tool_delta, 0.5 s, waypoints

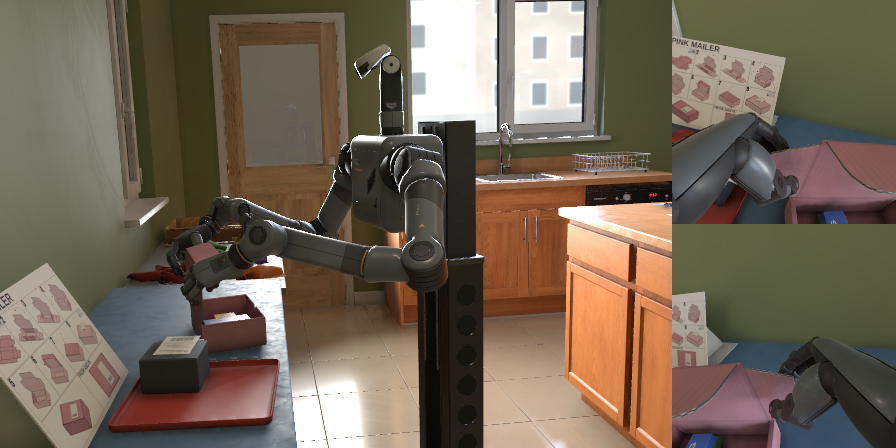R -428 386 1749, 9 72 -69, -100 4 -9, 26, tips 17 25 123, 25 68 125, 6 68 125, -14 68 121. L -329 382 1469, -37 71 60, 84 -3 55, 26, tips 17 -25 123, 25 -68 124, 6 -68 124, -14 -68 121. Base. Camera 1351, -1 16 99, 100 4 0

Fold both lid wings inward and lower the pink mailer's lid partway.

R505493497481501515482t500507500i499490500m500488500r500490500 L500509500517500484486t500493500i500508500m500508500r500505501 B500500500
